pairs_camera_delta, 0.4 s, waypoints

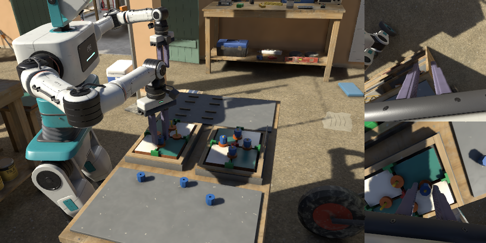R -78 59 1128, 4 87 49, -77 34 -54, 36. L -92 -284 1629, 5 88 48, 63 -40 66, 29. Camera 659, -4 -87 -48

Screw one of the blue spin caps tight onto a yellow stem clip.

R: position x=+0 y=+0 z=+0 rotation rx=-1.1 ry=-21.2 rz=-11.7 | L: position x=+0 y=+0 z=+0 rotation rx=+0.0 ry=-0.1 rz=+0.0
